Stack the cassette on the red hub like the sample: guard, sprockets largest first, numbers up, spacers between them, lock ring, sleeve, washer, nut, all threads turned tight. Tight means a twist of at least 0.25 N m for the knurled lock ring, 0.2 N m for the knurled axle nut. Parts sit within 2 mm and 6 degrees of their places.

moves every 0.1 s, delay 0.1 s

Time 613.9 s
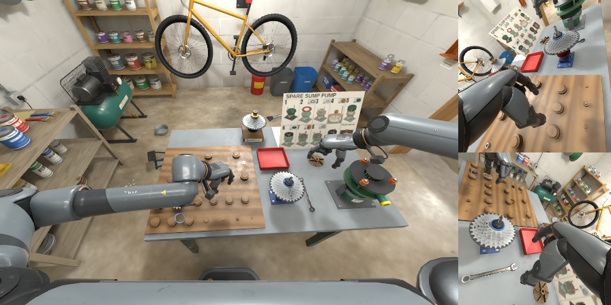C551 R587624344500600500420500561050t516501624i528591625m506544575r487540566e624536254 L488643324504600495430499429028t517485624i526424625m506457575r487460566e386580274 E500550

L450516496501499502500
L449516496501499502500
L450516495502500501500
L451516495502499501500
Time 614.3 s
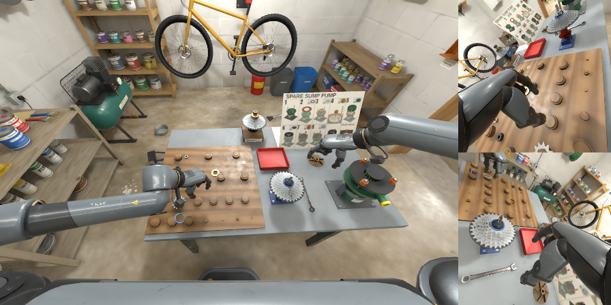C551 R588625344500600500420500561050t516501624i528591625m506544575r487540566e624536254 L466650323502600498430500428028t517484624i526424625m506457575r487460566e377570261 E500550

L452515496501499502500
L458513497
L467510497501500501500
L480507498
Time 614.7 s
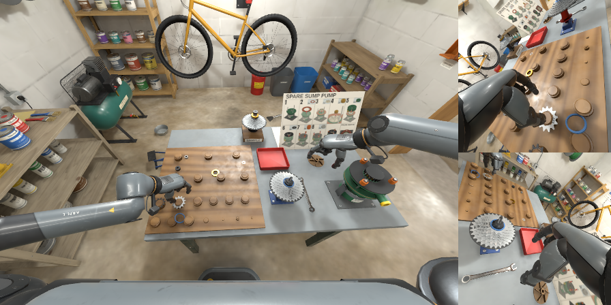C551 R588625344500600500420500561050t516501624i528591625m506544575r487540566e624536254 L447656321500600499431500428028t517484624i526424625m506457575r487460566e373562253 E500550

L493503500
L499500500
hold
L500500500
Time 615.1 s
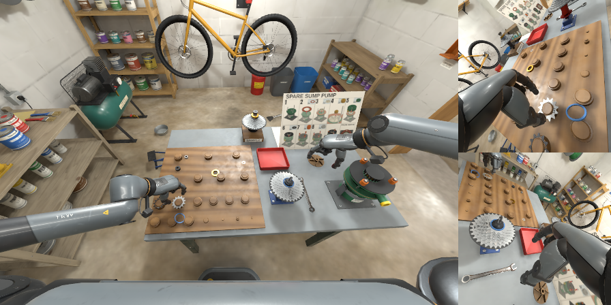C551 R587625344500600500420500561050t516501624i528591625m506544575r487540566e624536254 L445657321500600500431500427028t517484624i526424625m506457575r487460566e373561252 E500550

L500506500
L501513500
L501516500
L500515500
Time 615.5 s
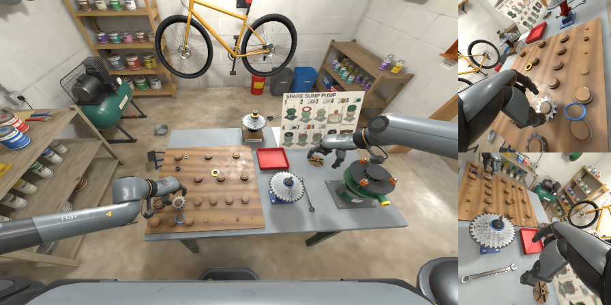C551 R588625344500600500420500561050t516501624i528591625m506544575r487540566e624536254 L446661321500600500431500427028t517484624i526424625m506457575r487460566e373565253 E500550

L500512499
L500509499
L500508500
L500507500
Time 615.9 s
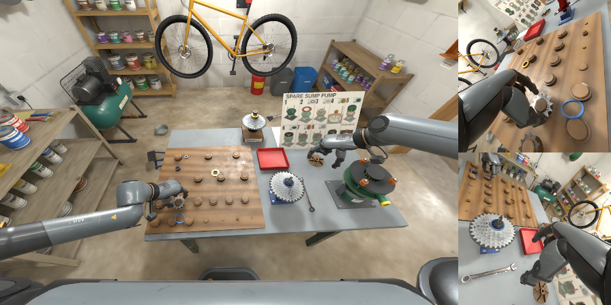C551 R588625344500600500420500561050t516501624i528591625m506544575r487540566e624536254 L446666321500600500431500428028t517484624i526424625m506457575r487460566e374569253 E500550

L500505500
hold
Lt500499500
hold
Lt500498500
Lt500495500
hold
Lt500495500
Lt500495500
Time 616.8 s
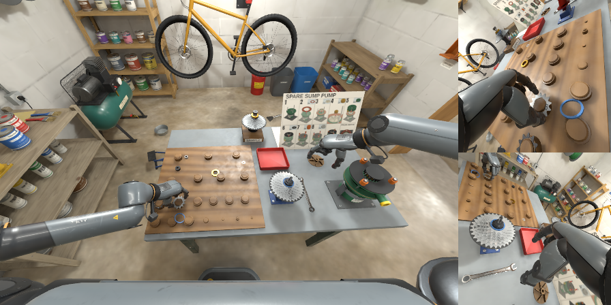C550 R587625344500600500420500561050t516501624i528591625m506544575r487540566e624536255 L446666321500600500431500427027t516483624i526423625m506457575r487460566e374570253 E500550

Lt500495500
Lt500495500
Lt501495500
Lt501494500
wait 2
Lt500494500
hold
Lt500493499
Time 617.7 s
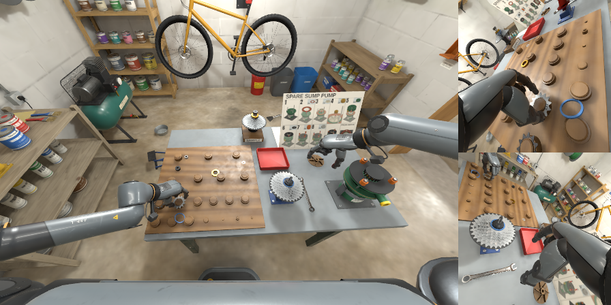C550 R587624344500600500420500561050t516501624i528591625m506544575r487540566e624536255 L446666321500600500431499428023t516480624i526423625m506457575r487460566e374570253 E500550

Lt501496499i500503500
Lt501491498i499508499m500500498r500500499
Lt501490498i499510499m500500497r500500497
Lt501489498i499510498
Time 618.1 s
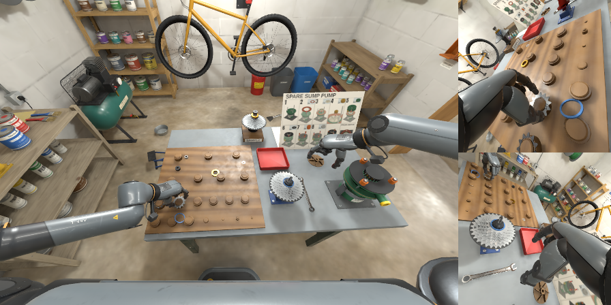C550 R587624344500600500420500561050t516501624i528591625m506544575r487540566e624536255 L446666321500600500431500427022t516479624i526425625m506457574r487460566e374570253 E500550

Lt502488497m500500497r500500497
Lt502487497i500508498m500500497r500500497
Lt502486497i499509498m500500497
Lt502485497i499510498m500500497r500500497
L500500500
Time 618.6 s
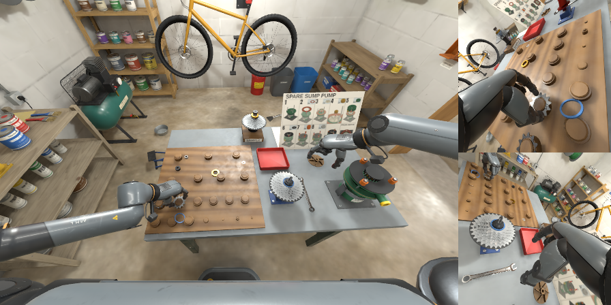C550 R587624344500600500420500561050t516501624i528591625m506544575r487540566e624536255 L446666321500600500431500427020t516479624i526427624m506456569r487460561e374570253 E500550

L500497500m500500497r500499497
L500491501
L501486501m500500497r500499498
L505482501
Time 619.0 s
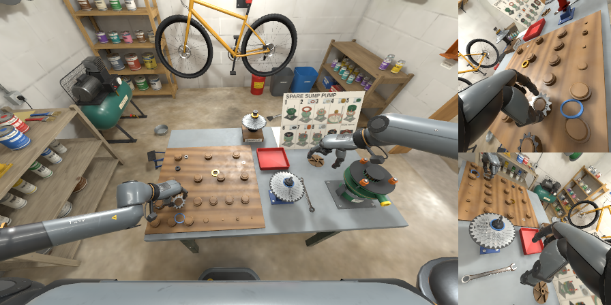C551 R588624344500600500420500561050t516501624i528591625m506544575r487540566e624536254 L446664321500600500431500427019t515477623i526427625m506456566r487459558e374567252 E500550

L511478501
L520478502501500500500m500499499r500499499
L529483502501500499500e502505508
L533486502e505512512
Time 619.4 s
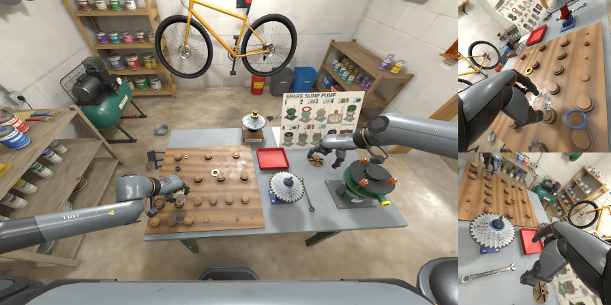C550 R588624344500600500420500561050t516501624i528591625m506544575r487540566e624536254 L452655322500600500431501427019t515477623i526426625m506456564r487458557e374566255 E500550

L534486503501500499500e507515513
L535486503e508517513
L535486502501500499500e510518515
L535486502501500499500e511518516
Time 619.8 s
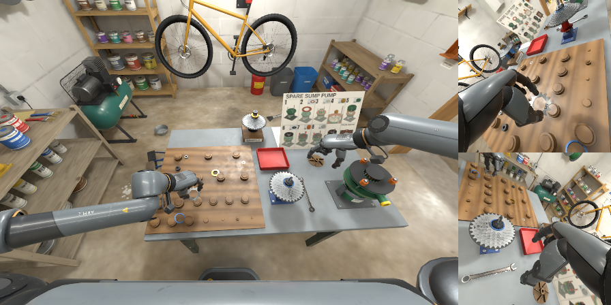C551 R587625344500600500420500561050t516501624i528591625m506544575r487540566e624536254 L467649323502600501431502427020t515477623i526426625m506455564r486457557e378573261 E500550

L534487502501500499500e513518517
L534487503502500499500e515518518
L535487502502500499500
L535486502501500498500
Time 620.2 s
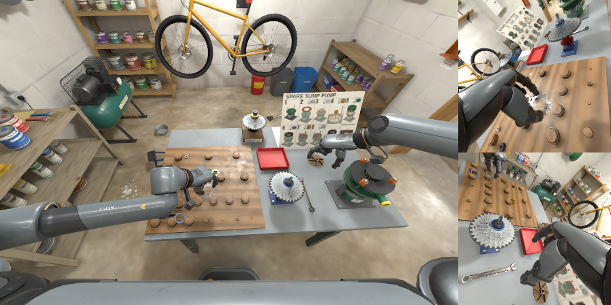C551 R588625344500600500420500561050t516501624i528591625m506544575r487540566e624536254 L482643324503600504431505427020t515477623i526426625m506455564r486457557e384581269 E500550

L534486502
L534486503501500499500
L534487503
L534486502501500499500
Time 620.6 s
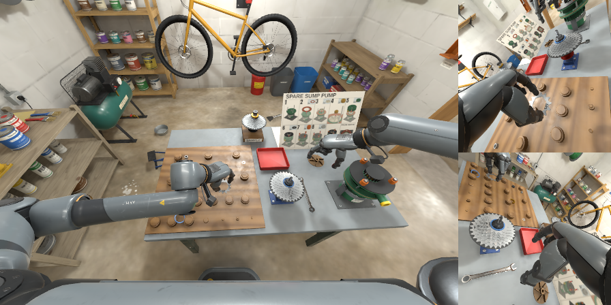C551 R588624344500600500420500561050t516501624i528591625m506544575r487540566e624536254 L498637325505600505431507428020t515477623i526426625m506455564r486457557e394588278 E500550

L534486502502500499500
L534487503502500499500e527507521
L534487502501500499500
L535487502501500499500
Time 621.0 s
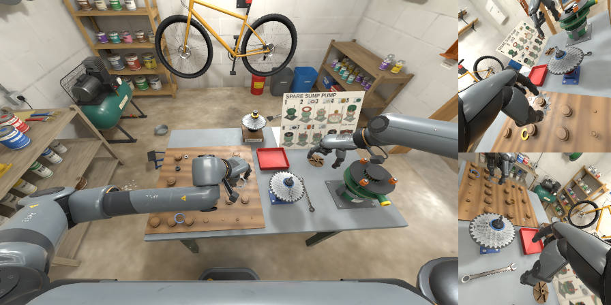C551 R588624344500600500420500561050t516501624i528591625m506544575r487540566e624536254 L513631326506600507431509428020t515477623i526426625m506455564r486457557e406592287 E500550

L535487502501500498500
L535489502
L535490503501500499500
L536492503502500499500
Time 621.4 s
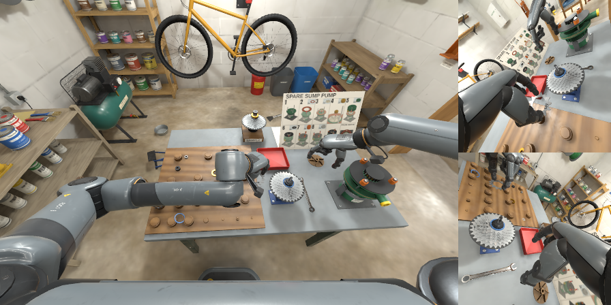C551 R587625344500600500420500561050t516501624i528591625m506544575r487540566e624536254 L528626327507599507432510428020t515477623i526426625m506455564r486457557e420594294 E500550

L536494502502500498500e533499512
L536497502
L536499503501500498500
L535502502502500498500
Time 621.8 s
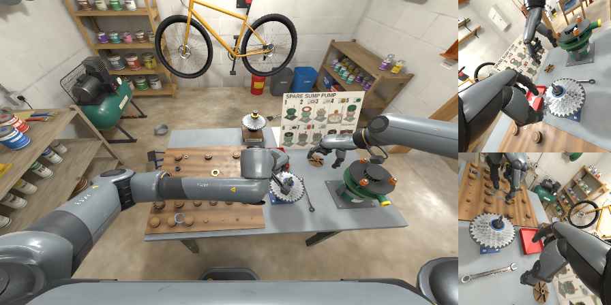C551 R587625344500600500420500561050t516501624i528591625m506544575r487540566e624536254 L544624328509599509432513428020t515477623i526426625m506455564r486457557e435594298 E500550

L532505502
L524509502
L514515501501500499500
L505520500
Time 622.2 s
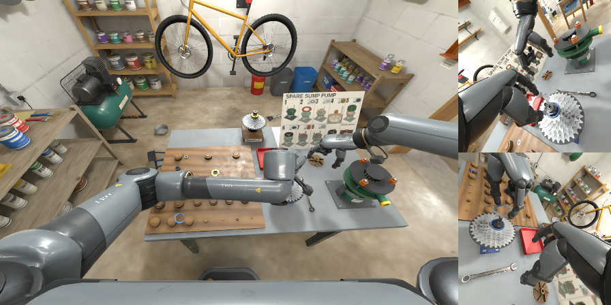C551 R587625344500600500420500561050t516501624i528591625m506544575r487540566e623536254 L557628329510599511432515428020t515477623i526426625m506455564r486457557e445595298 E500550

L500521500
L499514500
L499506499
L500501499
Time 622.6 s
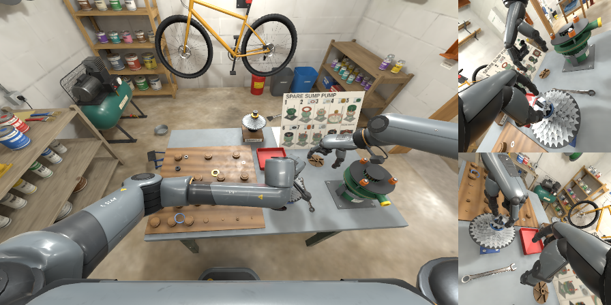C551 R588625344500600500420500561050t516501624i528591625m506544575r487540566e624536254 L558635329511599511432516428020t515477623i526426625m506455564r486457557e446597296 E500550

hold
hold
L498502500496499496500e495501500
L496506500491497492500
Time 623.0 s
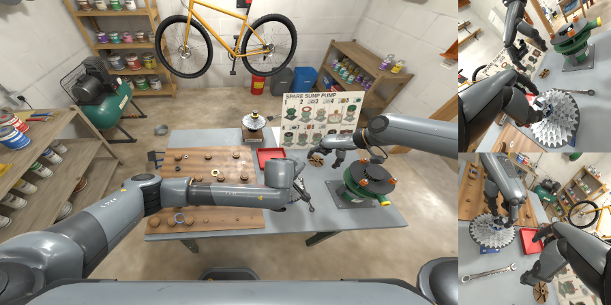C551 R587625344500600500420500561050t516501624i528591625m506544575r487540566e624536254 L558635329512599511432516428020t515477623i526426625m506455564r486457557e444598296 E500550

L496507500492497492500
L498506500
L500503500
hold
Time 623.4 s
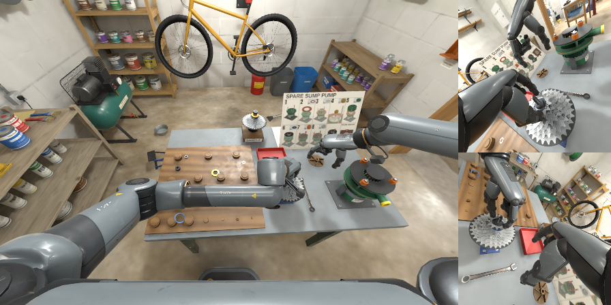C551 R588624344500600500420500561050t516501624i528591625m506544575r487540566e624536254 L557637329520598502436515424020t515477623i526426625m506455564r486457557e442600294 E500550

L501501500
L501501501
L501501502499500501500
L501501501497500502500
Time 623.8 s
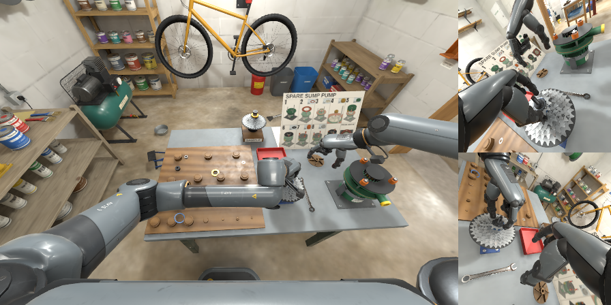C551 R587624344500600500420500561050t516501624i528591625m506544575r487540566e624536254 L557638329519598502436514424020t515477623i526427625m506455564r486457557e443599294 E500550

L501501502496500503500
L501502502495500504500
L501502502495500504500
L501502502495500505500
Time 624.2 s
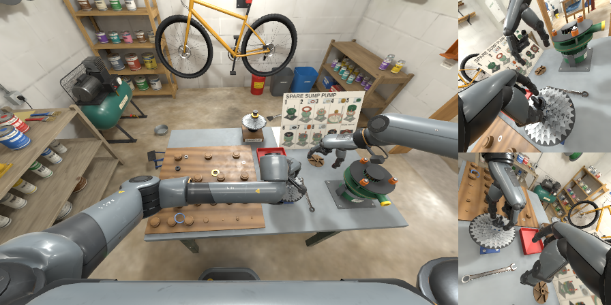C551 R587624344500600500420500561050t516501624i528591625m506544575r487540566e624536254 L557639329514599496436506424020t515477623i526427625m506455564r486457557e446597296 E500550

L501501501496500504500
L500501500497500502500
L500501500
hold
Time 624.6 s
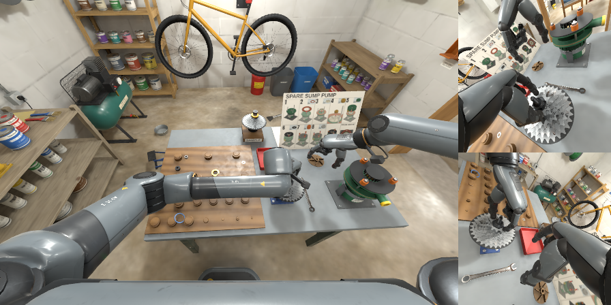C551 R587624344500600500420500561050t516501624i528591625m506544575r487540566e624536254 L557640329510599490435499424020t515477623i526426625m506455564r486457557e447596296 E500550

hold
Li499510498
Lt502494499i499505499m500500503r500501503
Lt502505500i500498500m500501507r500503506
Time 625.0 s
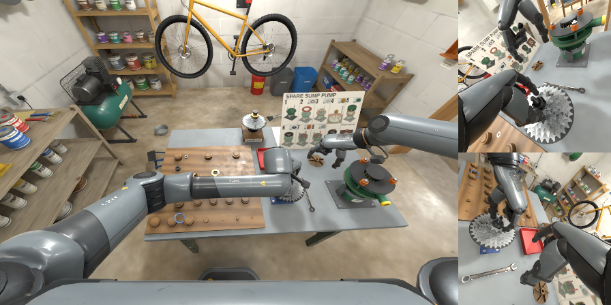C551 R587624344500600500420500561050t516501624i528591625m506544575r487540566e624536254 L558640330510599490435499424020t515477623i526426625m506456564r486458557e448596297 E500550

Lt502510500i501494500m500500508r500501506
Lt502512500i501493500m500500506r500501506
Lt501511500i501493500m500500505r500500505
Lt500505500i500497500
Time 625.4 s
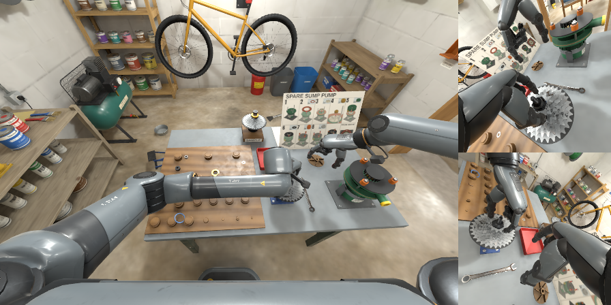C551 R587624344500600500420500561050t516501624i528591625m506544575r487540566e624536254 L558640329510599490435499424033t517488623i527420625m506456573r487460565e448596297 E500550

Lt499500500i500500501
Li500501500
Li500501500
L500497500
L500490500
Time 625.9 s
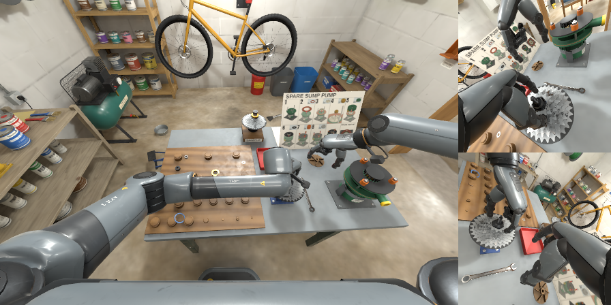C551 R587624344500600500420500561050t516501624i528591625m506544575r487540566e624536254 L558639329510599490435499424033t517488623i527420625m506456575r487460567e448596297 E500550

L500483500
L500478500
L500477499
L500479499e500490507
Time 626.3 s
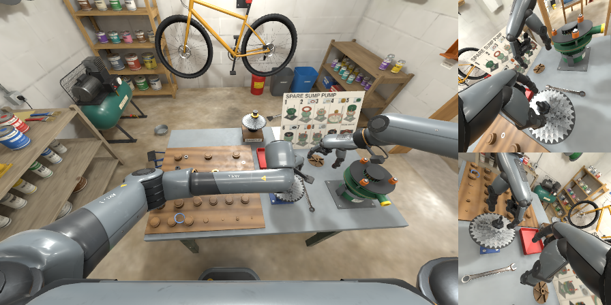C551 R587624344500600500420500561050t516501624i528591625m506544575r487540566e624536254 L558631329510599490435499424033t517488623i527420625m506456575r487460567e448594298 E500550

L500483500
L499491500
hold
hold
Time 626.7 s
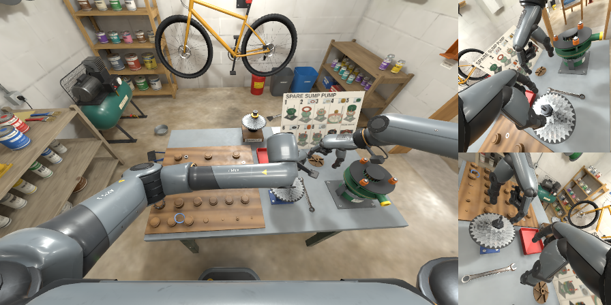C551 R587624344500600500420500561050t516501624i528591625m506544575r487540566e624536254 L557626329510599490435499424033t517488623i527420625m506456575r487460567e447591300 E500550

L500500500
Lt500501501i500498501
Lt500507501i501491501
Lt500516501i501484501
Lt501521498i502483499
Lt501518497i502484497
Li501490498
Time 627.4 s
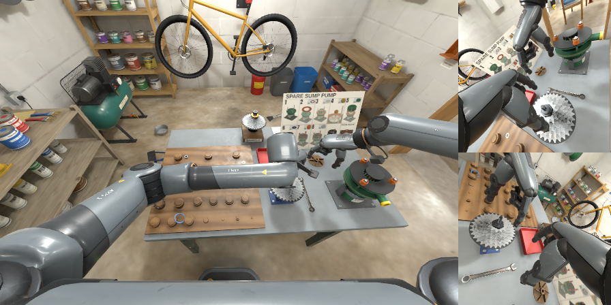C551 R587625344500600500420500561050t516501624i528591625m506544575r487540566e624536254 L557626329510599490435499424060t517506624i528402625m506456575r487460567e448591300 E500550

hold
hold
hold
L488500497500499502500t500499500i500504501
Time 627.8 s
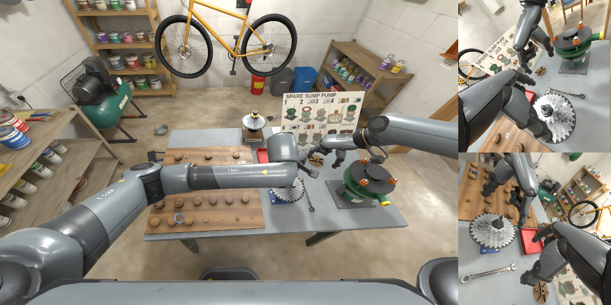C551 R587624344500600500420500561050t516501624i528591625m506544575r487540566e624536254 L557626329510599490435499424071t517513622i529394624m506456575r487460567e448591300 E500550

L475500494500497504500t500494502i499511502
L463502491500495506500t500488502i499516500
L454505489500494507500t500485500i499513497
L450510488500494507500t499487497i499510492
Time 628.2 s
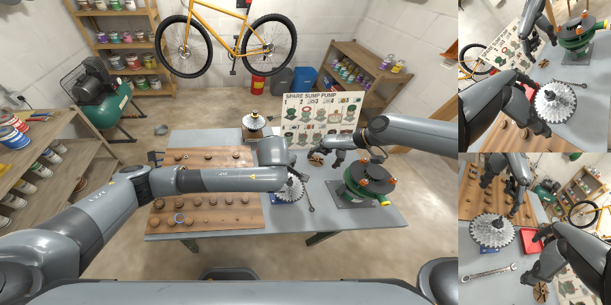C551 R587625344500600500420500561050t516501624i528591625m506544575r487540566e624536254 L542627326503600491441494420052t517502624i527411624m506456575r487460567e437594298 E500550

L450515488500495507500t500490492i500511486e464503490
L451518488500495508500t500488486i500508489
L452519488499494508500t500491487
L452520488499494508500t500497493i500501497
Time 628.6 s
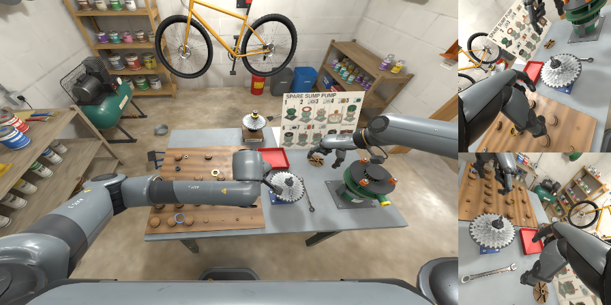C551 R587625344500600500420500561050t516501624i528591625m506544575r487540566e624536254 L521634321493599491449489415031t517486611i527422611m506456575r487460567e421595292 E500550

L451520488500494508500t500501501i500501499
L451520488500494508500t500497501i499505497m500500498r500500499e466497482
L452519488500494507500t500498499i500501500m500500499r500501500e468494482
L452519488500494507500t500494497i500503499m500500498r500500498
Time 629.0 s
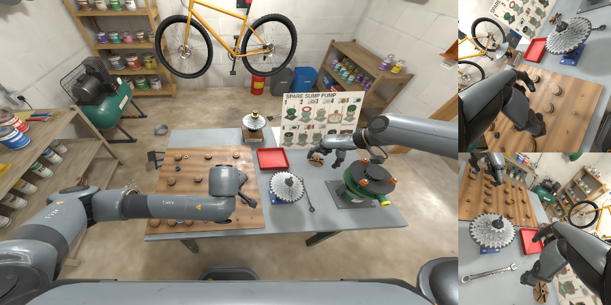C551 R587625344500600500420500561050t516501624i528591625m506544575r487540566e624536254 L499643316484598490458484411028t517485610i527425608m506456574r487460566e406595284 E500550

L451520488499495508500t500500498i500498501m500500501r500500501
L452520489499495508500i500498500
L452520489500494507500r500500501
L452520488500494507500e474487477
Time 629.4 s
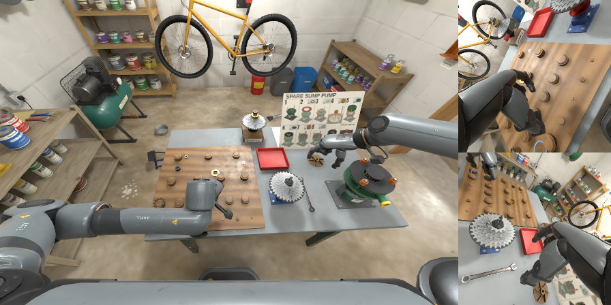C551 R587625344500600500420500561050t516501624i528591625m506544575r487540566e624536254 L477652311474596488468480407028t517484608i527423609m506456574r487460567e393591273 E500550

L452519488500494507500e476484479
L453519489500494507500
L456518490500495507500
L463515492500496506500
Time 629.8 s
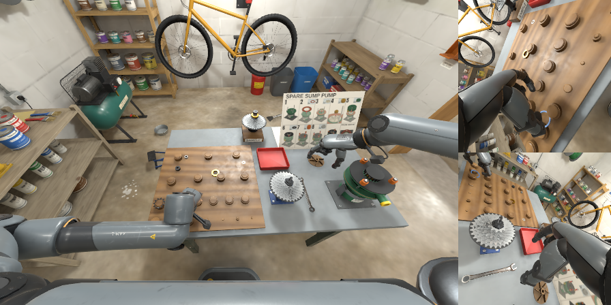C551 R588624344500600500420500561050t516501624i528591625m506544575r487540566e624536254 L457660306466593486478477405028t517484608i527423609m506456575r487460567e384585264 E500550

L472511493500497505500
L484506496
L495502499500499501500
hold
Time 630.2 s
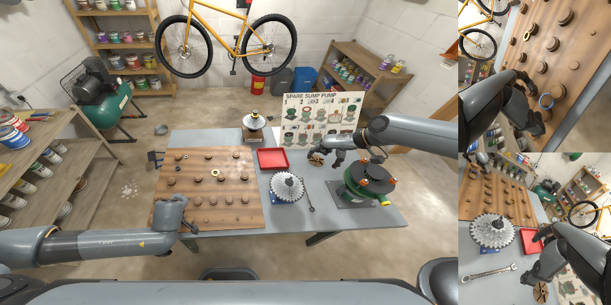C551 R588624344500600500420500561050t516501624i528591625m506544575r487540566e624536254 L449663304462591485482477404028t517484608i527423609m506456575r487460567e381582260 E500550

hold
L501507501
L501515502499500499500
L501517501
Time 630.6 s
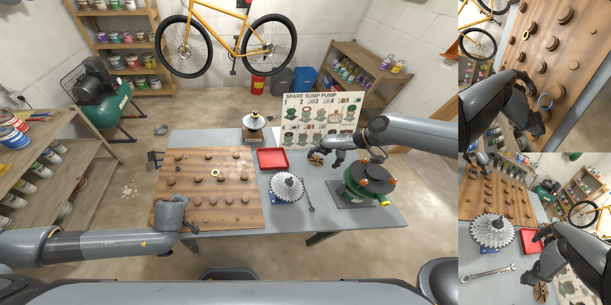C551 R587624344500600500420500561050t516501624i528591625m506544575r487540566e624536254 L449666305463591484482476405028t517484608i527423609m506456575r487460567e382584260 E500550

L500514501e503504503
L500510500
L500508500
L499507499
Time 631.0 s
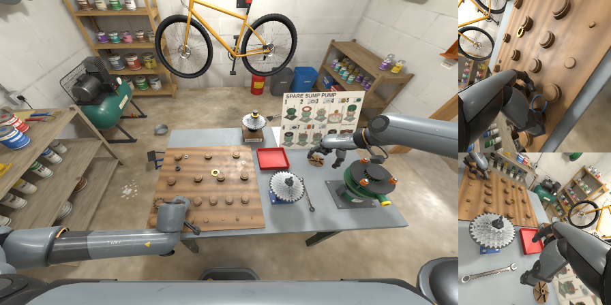C551 R587624344500600500420500561050t516501624i528591625m506544575r487540566e624536254 L449671305463591484482476405028t517484608i527423609m506456575r487460567e383586261 E500550

L498506500
L499504500
hold
L500501499499500500500
Li500499501
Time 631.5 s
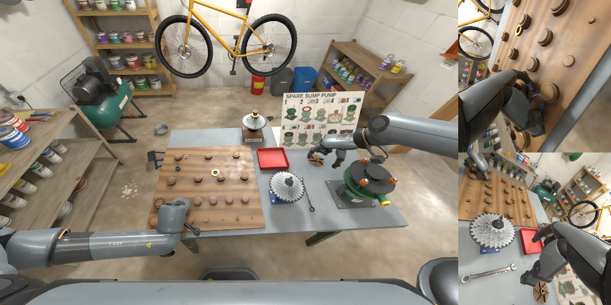C550 R588624344500600500420500561050t516501624i528591625m506544575r487540566e624536254 L449672305463592484482476405028t517484608i527423608m506456575r487460567e383586261 E500550

hold
Lt500497500i500502501
Lt500495500i500504501
Li500505500
Lt500496500i500505500
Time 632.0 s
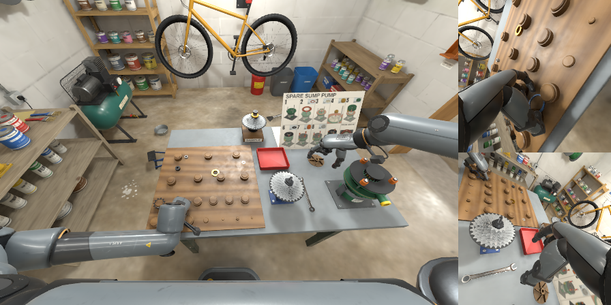C551 R587624344500600500420500561050t516501624i528591625m506544575r487540566e624536254 L449672305463591484482476405024t517481608i526426609m506456575r487460567e383586261 E500550

Li500505500
Lt500499499i500502500
Lt500500499
Lt501497499i500503499m500500497r500500497
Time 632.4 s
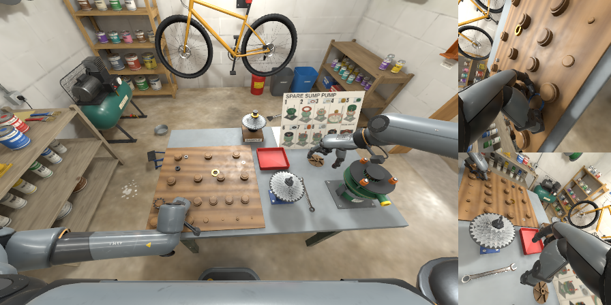C551 R587624344500600500420500561050t516501624i528591625m506544575r487540566e624536254 L449673305463591483482475405021t517480608i526429609m506456575r487460567e383586261 E500550

hold
Lt500495499i499505498m500500497r500500497
Lm500500497r500500497
Lm500500497r500500497
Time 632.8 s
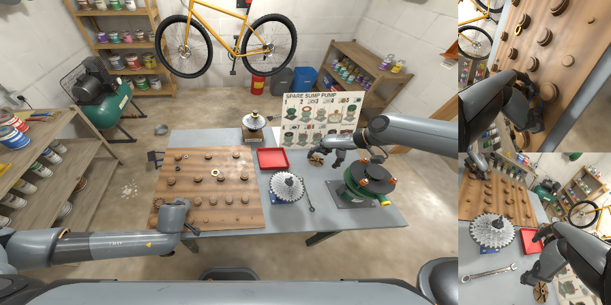C551 R587624344500600500420500561050t516501624i528591625m506544575r487540566e624536254 L449673305463591483482475405021t517480608i526429609m506456571r487460563e383586261 E500550

Li500505499m500500497r500500497
Lt501498499i500503499m500500497r500500497
L499499500r500499499
L499497500m500500499
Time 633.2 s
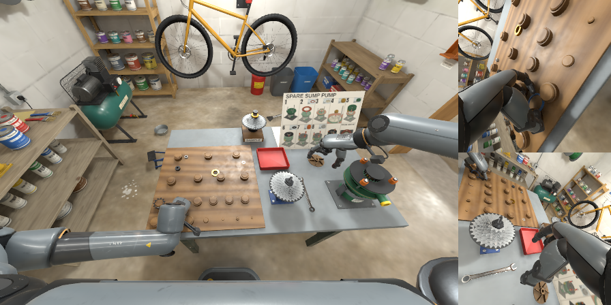C551 R587624344500600500420500561050t516501624i528591625m506544575r487540566e624536254 L449673305463591483482475405021t517480608i526429609m506456568r487460560e383586261 E500550

L499494500t500498499m500500501r500499501
L499492501
hold
L500498500
